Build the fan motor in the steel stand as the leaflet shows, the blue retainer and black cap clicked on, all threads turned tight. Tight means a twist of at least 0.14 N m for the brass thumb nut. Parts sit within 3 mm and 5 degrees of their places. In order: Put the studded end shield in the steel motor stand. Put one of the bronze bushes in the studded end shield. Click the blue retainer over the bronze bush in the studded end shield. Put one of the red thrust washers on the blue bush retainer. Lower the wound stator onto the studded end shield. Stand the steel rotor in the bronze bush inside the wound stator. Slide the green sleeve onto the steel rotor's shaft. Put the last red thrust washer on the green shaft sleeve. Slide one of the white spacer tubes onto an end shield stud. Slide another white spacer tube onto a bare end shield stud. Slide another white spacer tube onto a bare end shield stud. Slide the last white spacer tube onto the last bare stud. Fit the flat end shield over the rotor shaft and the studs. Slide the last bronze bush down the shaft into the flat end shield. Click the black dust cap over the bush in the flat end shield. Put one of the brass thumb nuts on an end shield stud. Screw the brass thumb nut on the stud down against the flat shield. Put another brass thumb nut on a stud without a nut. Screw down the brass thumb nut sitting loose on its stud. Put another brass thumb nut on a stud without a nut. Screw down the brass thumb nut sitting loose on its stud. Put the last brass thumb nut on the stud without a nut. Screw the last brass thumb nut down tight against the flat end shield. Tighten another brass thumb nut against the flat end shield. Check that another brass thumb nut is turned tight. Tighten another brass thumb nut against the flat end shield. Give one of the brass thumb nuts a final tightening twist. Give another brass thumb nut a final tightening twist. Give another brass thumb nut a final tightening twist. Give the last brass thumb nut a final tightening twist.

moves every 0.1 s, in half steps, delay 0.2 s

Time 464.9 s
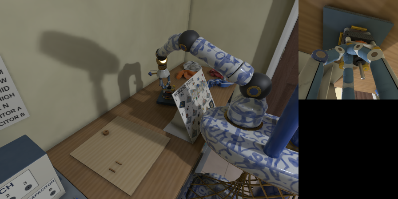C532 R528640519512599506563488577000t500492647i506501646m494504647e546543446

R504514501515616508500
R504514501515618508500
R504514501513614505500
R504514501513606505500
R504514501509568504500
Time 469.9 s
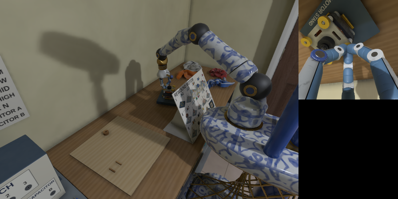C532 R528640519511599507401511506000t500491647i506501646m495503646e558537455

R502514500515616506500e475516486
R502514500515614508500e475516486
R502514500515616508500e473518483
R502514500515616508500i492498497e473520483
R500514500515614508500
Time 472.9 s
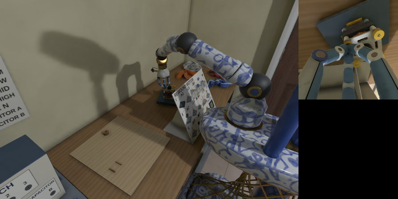C532 R528639519513599506586486549000t500492647i507502647m495504647e545544445

R500498502485390492500
R502500500485388492500m504497498
R500500500485388492500t500505498i494499497
R500500500485390492500
R500498500485388492500
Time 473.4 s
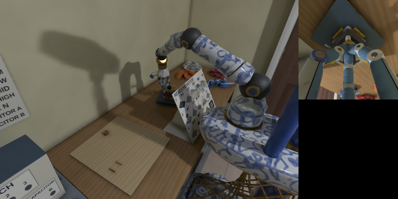C532 R528639519513599507495494600000t500492647i507502647m494504646e550540449

R500500500485386492500
R500500500485388492500e517496514
R500500500485388492500
R500500500485388492500
R502500500485388492500i495499497
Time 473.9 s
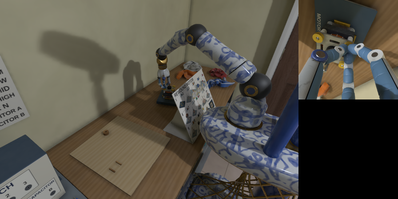C532 R528639519512599507410508543000t500492647i507503647m494504647e556537453

R500500500486388490500
R500500500486388490500
R500500500485390492500m504496497
R500500500485388492500
R500500500485388492500
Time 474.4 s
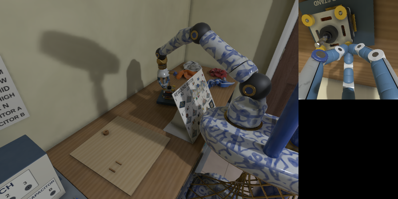C532 R528639519513599507422514439000t500492647i507503646m494504647e562537458

R502500500485390492500
R500502500487396493500m503497498
R500510500493436496500
R500518498498486500500
R502516500505546503500
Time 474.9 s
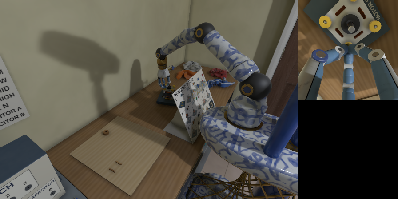C532 R528640519513599507516504401000t500492647i507503646m494504646e569537463

R502514500511592507500t500507496i492496496m506495497
R502514500513610507500
R502514500513614507500
R502514500515616508500i491497496m506496497e468504480
R502514500515616508500
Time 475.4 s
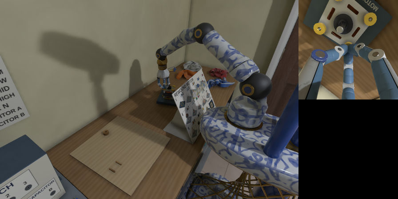C532 R528640519512599507470510405000t500492647i507502646m495503645e566537462

R500514500515616508500t500508497i491497497m507496497
R500514500513616507500
R502514500513614507500
R502514500515616508500
R502516500515614508500
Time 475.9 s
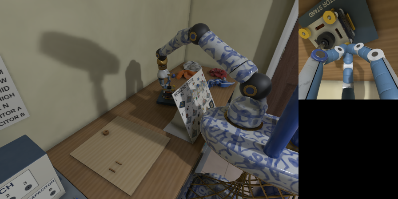C532 R528640519512599507402513485000t500492648i506501646m495503646e559537456

R500516500513614507500
R500516500513616507500
R500516500515616508500
R500516500515616508500
R500516500515616508500
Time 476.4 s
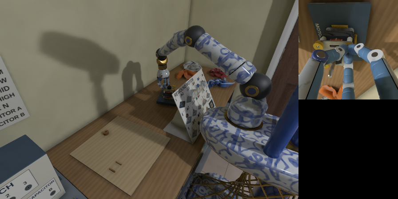C532 R528640519512599506441502581000t500493647i506502646m494504647e553539452

R502514500515614508500e470522480
R502514500517616508500
R500516502515616506500
R501516502515614508500
R502516500515614508500
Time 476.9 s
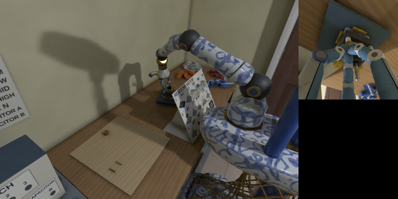C532 R528640519512599507544489589000t500493647i506502646m494504647e547543447

R502516500515616506500
R501516502515616506500
R502516500515616508500
R502516500515614508500
R502514500513608505500
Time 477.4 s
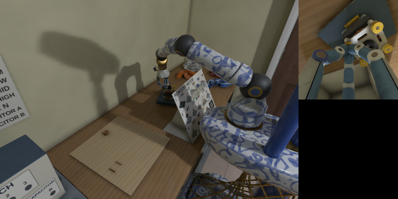C532 R528640519512599507599487511000t500493647i507503647m495504646e542548443

R504514501507566504500
R504514501502524500500
hold
hold
R502504500
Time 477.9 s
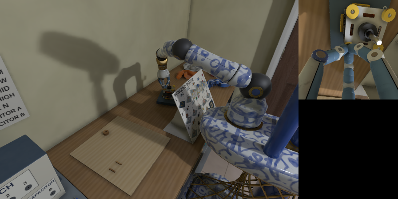C532 R528640519512599507575496434000t500492648i507502647m495504646e539551441

R502496500499494498500
R502494500495454497500e502492499
R502494499489410493500
R500498500485392492500t500508496
R500498502485388492500
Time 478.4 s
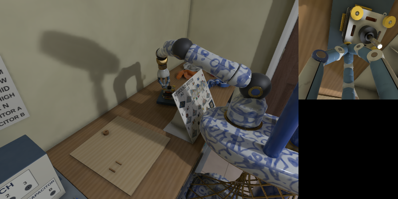C532 R528640519512599506588492454000t500492648i507502647m495504647e539550441

R500500500485388492500
R500500500485388492500
R500500500485388492500
R500498500485388492500t500505497i494498497m504497497e516484510
R500498500485390492500
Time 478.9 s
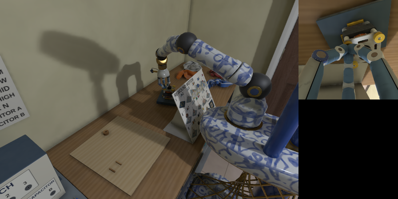C532 R528640519513599506580486558000t500492648i507502647m495504647e544545445

R500500500485388494500
R502500500485388494500i494498497
R500500500485388492500
R498500500485390492500
R500500500485388492500
